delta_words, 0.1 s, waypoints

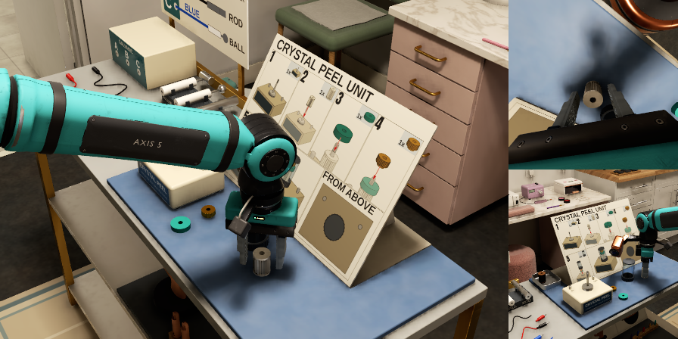R 10 779 841, 0 100 0, -98 0 19, 51. Camera 820, 0 58 82, 100 0 0

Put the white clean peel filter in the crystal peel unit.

R down 4 tipaway 0
